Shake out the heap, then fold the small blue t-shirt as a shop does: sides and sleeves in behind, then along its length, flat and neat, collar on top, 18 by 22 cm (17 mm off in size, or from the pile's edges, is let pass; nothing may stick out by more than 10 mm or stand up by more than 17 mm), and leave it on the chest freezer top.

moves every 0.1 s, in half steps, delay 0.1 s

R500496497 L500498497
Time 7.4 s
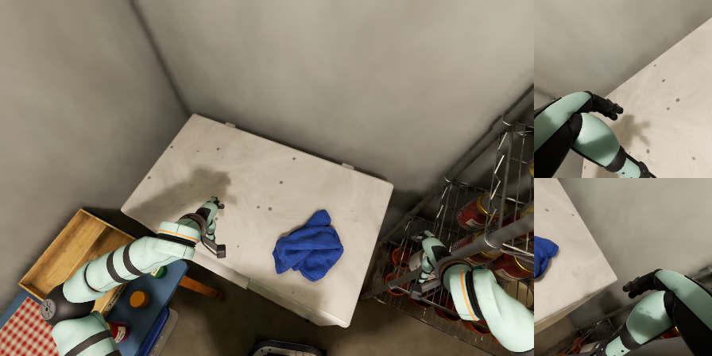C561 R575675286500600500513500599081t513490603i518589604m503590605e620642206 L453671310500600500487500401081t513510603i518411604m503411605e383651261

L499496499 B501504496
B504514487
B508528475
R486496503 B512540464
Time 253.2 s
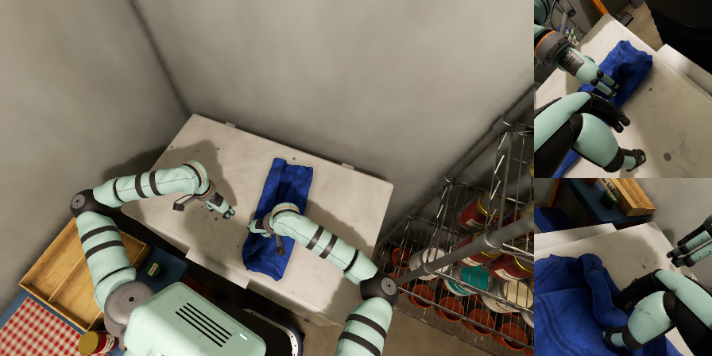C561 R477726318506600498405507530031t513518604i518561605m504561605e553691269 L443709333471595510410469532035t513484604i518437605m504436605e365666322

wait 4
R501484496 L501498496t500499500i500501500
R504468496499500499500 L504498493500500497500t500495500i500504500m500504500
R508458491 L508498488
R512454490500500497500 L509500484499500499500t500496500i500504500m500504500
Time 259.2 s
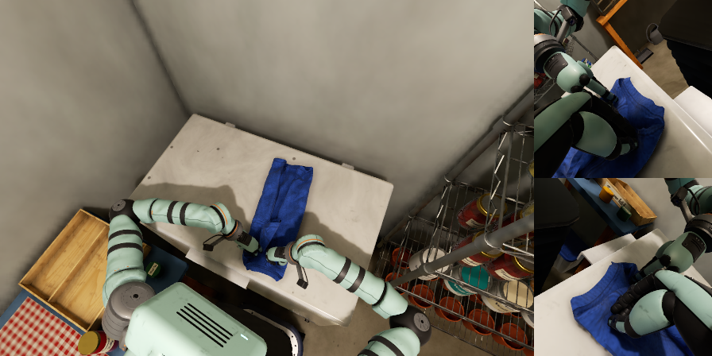C561 R489731297497600493406499533002t512532604i518547606m504547605e570698250 L468731305497600494407500536002t512468604i518454605m504453605e376691326

R499500499 L500500497m500499500
Rm499500500
R503498497 L499498499m499499500
R504498496 L494498500
R507500496 L492500500
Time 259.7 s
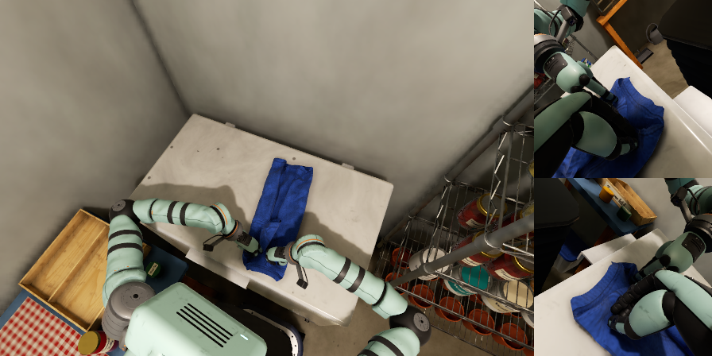C561 R489731297497600493406499533003t513532604i518547606m503547605e570698250 L468731305497600494407500536002t512468604i518454605m504453605e376691326

R508500494 L490500502
R510500493t500499501m501500501 L492498503
R510500493i500500499 L492498503
R511500494t500499501 L492500503m500500501
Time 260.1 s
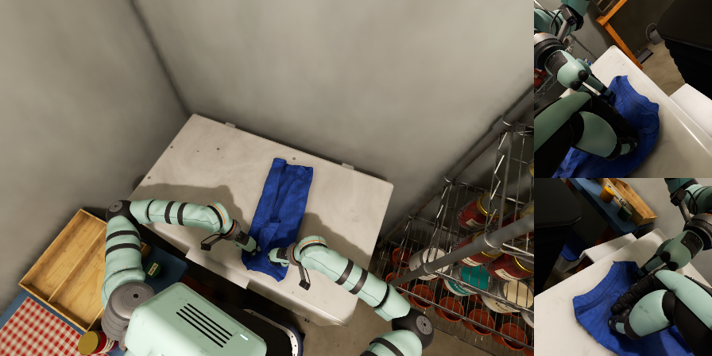C561 R490731296497600494406499533003t513532604i518547606m503548605e571698249 L466731306497600493407500537002t512468604i518454605m503452605e374691325

R511502494 L492498500
R510502493 L492498500t501501500
R510502493m500498499 L492500503500500500500m500501500
R511502494 L492500503
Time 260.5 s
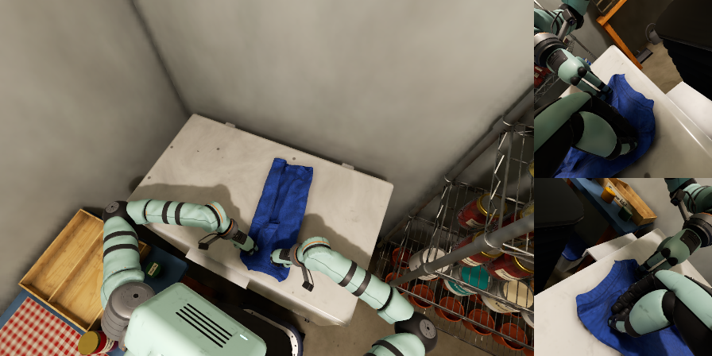C561 R492731295497600494406499533003t513532605i518547605m504548606e572698247 L464731306497600494407500537002t513468604i518453605m503452606e372690324

R511502494 L492500500
R510502493i500500501 L492500500500500500500t500502500
R508500494 L492500503t500502500i500499500m501501499
R507500496t500497501m500498500 L493500502t500502501m501502499
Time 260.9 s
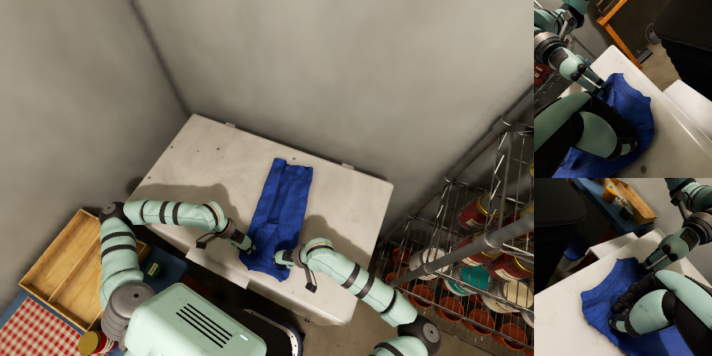C561 R494731294497600494406499533002t513533605i518547605m504547605e574698245 L462731307498600494407500537002t513468604i518453605m503452606e370689323

R506502497i500499500 Lt500501501
Rt500497500 L499498499t500497499i500503499
Lt501489496i500508497m500504498
Lt501486495i499509497m500505498
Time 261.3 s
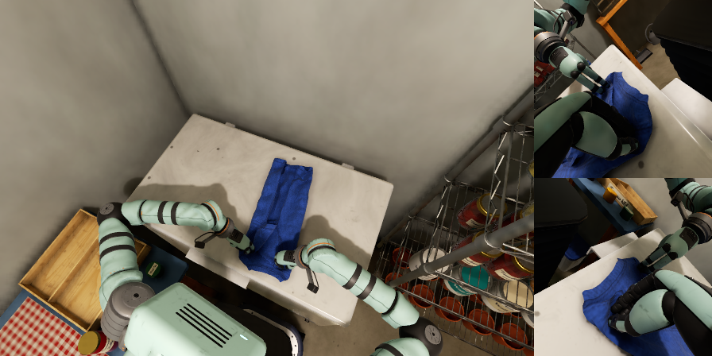C561 R495731294497600494406499533002t513532605i518547606m504547605e574697244 L461731308498600494407500537003t513469604i518453605m504454605e369689323

Lt501490497m500504499
Lt501493497
Rm500500499 Lt501496499i500505499m500501500
Rm500501500 Lt501498499i500503499m499500500
Rt500497501i500502500m500503500 Lt501499500
R500496497t500490500i500509499m500509500 L500494497t501501500i500500499m500498500
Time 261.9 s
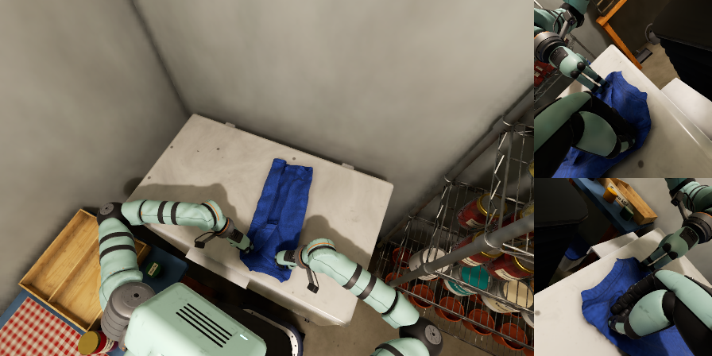C561 R495731294497600493406499533003t513531604i518547606m504546605e574697244 L461731308498600494407500537000t512464603i517456605m504457604e369689323

R500490497500502497500t500489500i500510499m499510500 L500488497t501506501i501495500m500493501
R500484497t500490500i500510499m499509500 L500482500t500510501i501491501m500490501
R500476497500500497500t500498500i500503500m500502500 L500476500501500501500t500510501i500491501m500491501
R500474500500500494500t500502500i500499501m500499501 L500472500503500503500
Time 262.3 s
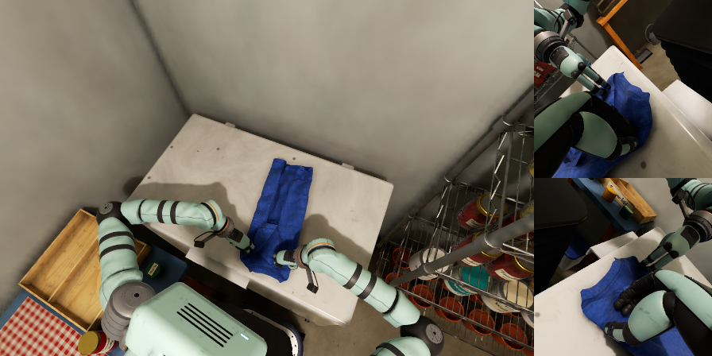C561 R495730294498600493406500534022t513522604i518556604m503556604e575696245 L461730308498600493407500537005t513469604i518452605m503451605e369688323

R501474501t500503500 L499472501502500504500
R503474500500500497500 L497474506502500504500i500499500
R506474503498500496500i500499500 L497476509503500503500
R507474504498500496500t500501500 L498476511504500504500
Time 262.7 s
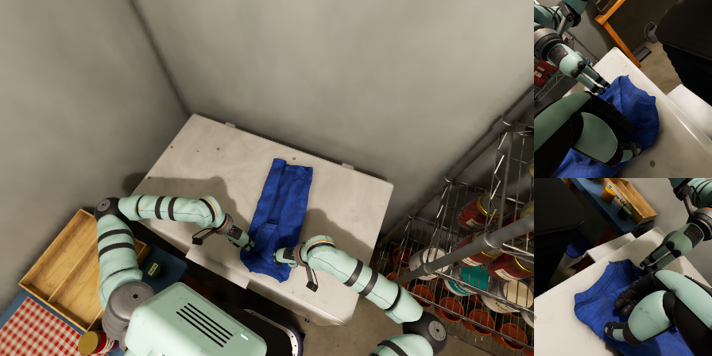C561 R496725294501600493406503534019t513523604i518555605m503555605e575691247 L461724309495600495407497537017t513475604i517446605m504445605e370683325

R506474505501500496500 L496476513
R506480505501500496500 L496480510503500503500
R507486504 L497484509
R504490501499500499500 L499490504
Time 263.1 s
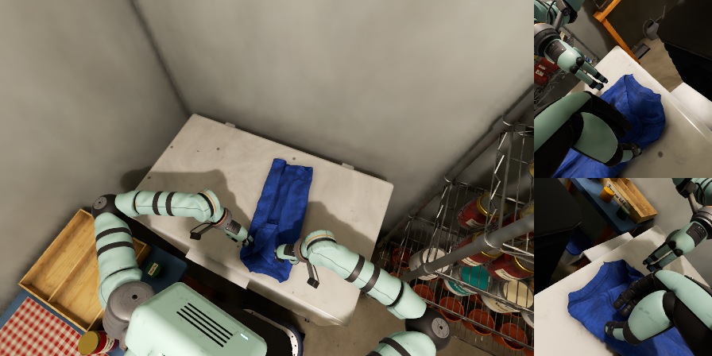C561 R498720296505600493406507534018t513524604i518555605m503555605e575686249 L460720312493600497407494537017t513476604i517446605m504445605e370679325

hold
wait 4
L499498499
hold
hold
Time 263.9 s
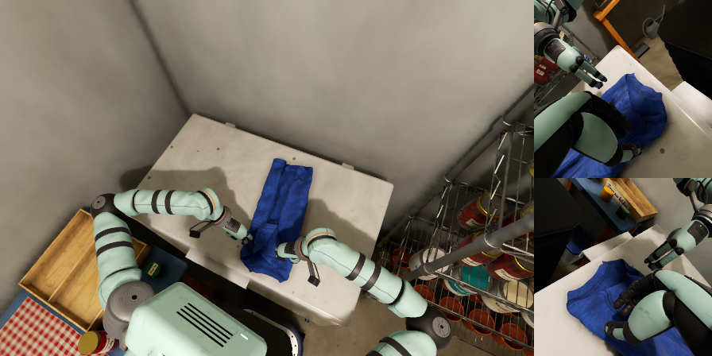C561 R498719296505600492406508534018t513524604i518555605m503555605e575685249 L460719313492600498407494537017t513476604i517446605m504445605e370679325

R504492507501500499500 L500492506502500504500
R510486515501500496500 L500486514503500506500
R516480526498500493500 L502480524504500504500
R521474533500500492500 L502476532506498505500
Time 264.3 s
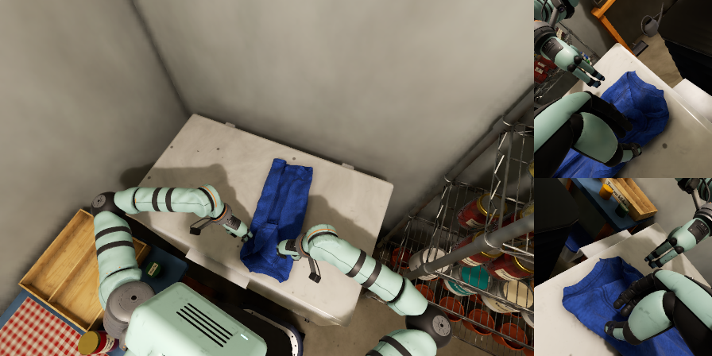C561 R500717299507599493406510534018t513524604i518555605m503555605e575684250 L460717315490599499407491536017t513476604i517446605m504445605e371677326

R521472536501498490500 L504472537506498508500
R522472538500498492500 L504472537506500508500
R522474538498500490500 L502472535507498507500
R524474536500500489500 L502472535507498507500
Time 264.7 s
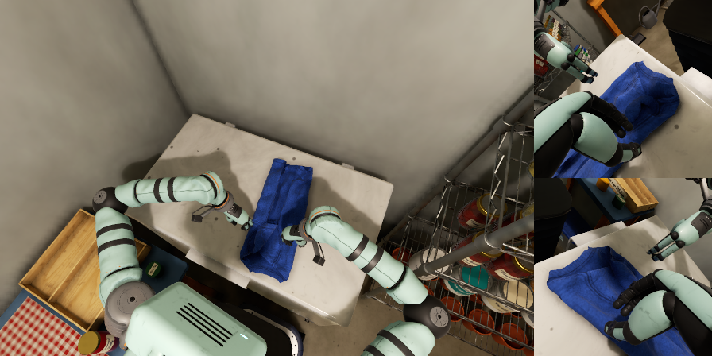C561 R505712308514599492407516533018t513524604i518555605m503555605e572678255 L460712324484599503408484535017t513476604i517446605m504445605e374673328

R522472535501500490500 L502472535507498507500
R519472535501500490500 L504474534507498507500
R518478528501500493500 L502478527504500507500
R513484518500500494500 L502484518504500504500
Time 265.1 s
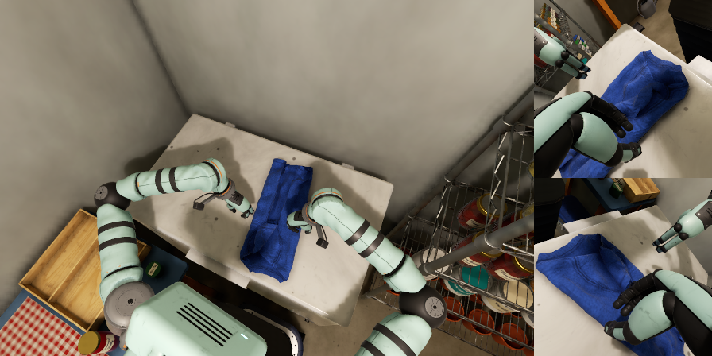C561 R509706316521597492408523533018t513524604i518555605m503555605e569672259 L460706332479597507408478533017t513476604i517446605m504445605e377669329

R506490508 L502490510
hold
R500496497 L500496497
hold
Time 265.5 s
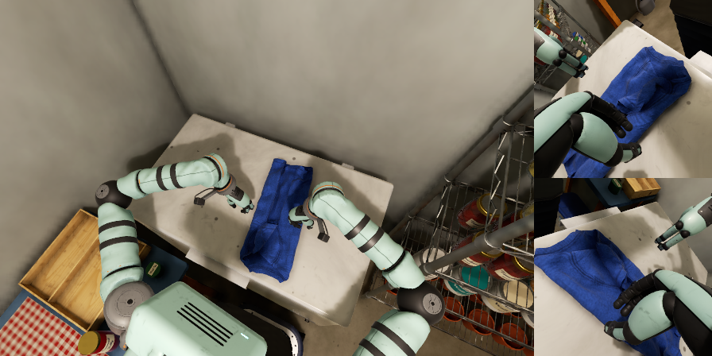C561 R511705318523597491409525533018t513524604i518555605m503555605e568670261 L460705335477597508409476533017t513476604i517446605m504445605e379668330

R500498497t500497500i500503500m501503500 L501498496t500503500i500497500m500497500
R494504495503500503500t500493500i500506500m501506500 L504506487498500496500t500507500i500493500m500494500
R487512488504500507500t500494500m500506500 L508514477495500490500m500494500
R478522482503498511500 L513520468494498486500
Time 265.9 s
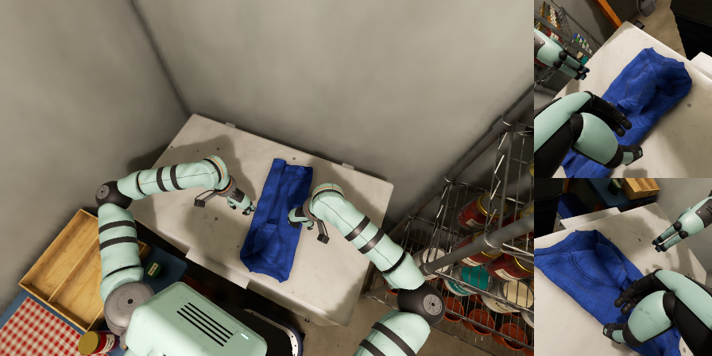C561 R510706318522597493408523533026t513520605i518559605m504559605e568671261 L461706333480598507408478533026t513480604i518441605m503441605e379669330

R474530478503498514500 L516528460492498482500
R472534477506498514500 L518532454492500479500
R471532475506498514500 L518532454492500476500
R471532475505498515500 L518532454492498476500
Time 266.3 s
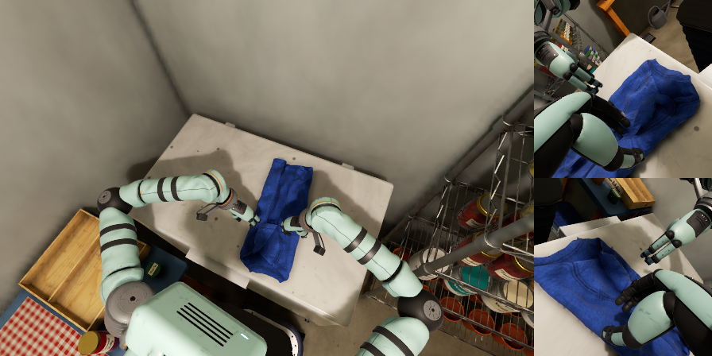C561 R504713313512599496406513532031t513518604i518561605m503561606e570678258 L466713324494600502406493533031t513482604i518439605m503439605e376676328

R471532478505498515500 L518532457492498479500
R477526481505498513500 L514526464494500483500
R484518485505498510500 L511518474494500489500
R491508492 L505506486497500494500
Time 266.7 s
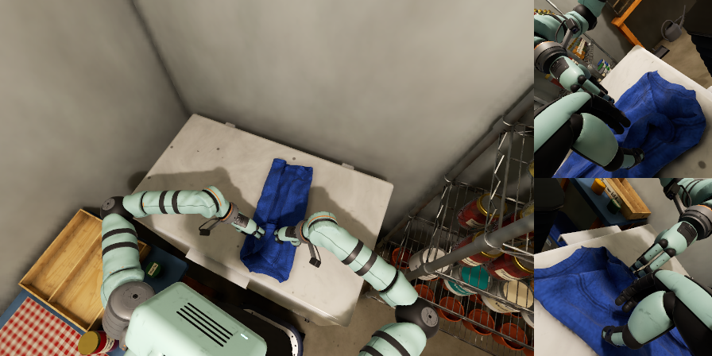C561 R498720309502600500405502531031t513518604i518561605m503561606e571688254 L470720316508600497406509532031t513482604i518439605m503439605e373685326

hold
L500498497
hold
hold
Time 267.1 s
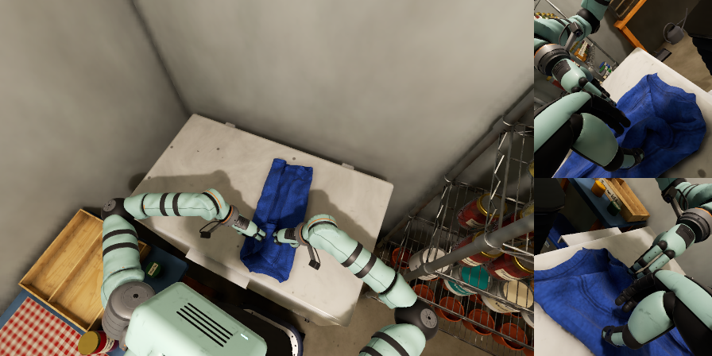C561 R497721309500600500405500531031t513518604i518561605m503561606e571690253 L470721315510599496406510532031t513482604i518439605m503439605e372687325

hold
R500522497 L500520497
R500544497e491538492 L500542497
R501544499e491540492 L500542500
R500534497 L499532499
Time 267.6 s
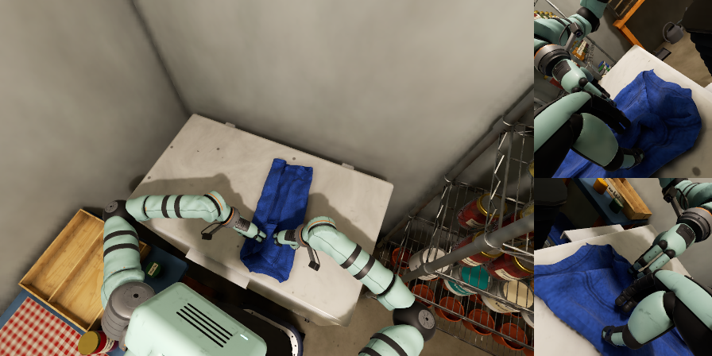C561 R497726309500600500405500531031t513518604i518561605m503561606e570693252 L470726315510599496406511532031t513482604i518439605m503439605e372690324

R500518497 L500516497
R499500499 L500500497
R501476501 L501478501
R505458510 L506460508
